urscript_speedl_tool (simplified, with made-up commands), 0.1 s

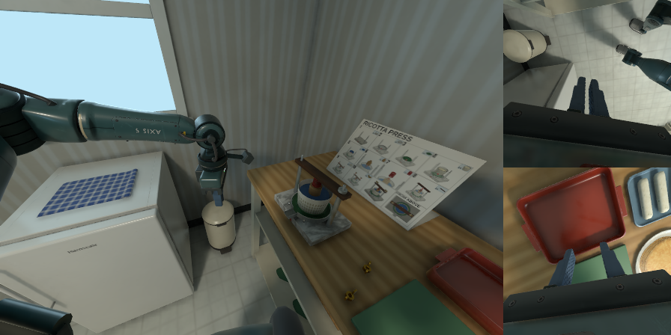R 576 353 130, 21 97 -11, 22 -16 -96, 42. L -93 349 345, 0 100 1, -1 1 -100, 8. Base. Head 10 34. Camera 1393, 0 56 83, 100 0 0

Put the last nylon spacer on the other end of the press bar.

right: speedl(in_tool([0.097, 0.187, 0.108, -0.07, 0.11, 0.42]), a=5)
right: rq_move(158)
left: speedl(in_tool([0.000, 0.000, 0.000, 0.00, 0.00, 0.00]), a=5)
left: rq_move(234)
set_base([0.000, 0.000, 0.00])
set_head([0.00, 0.00])
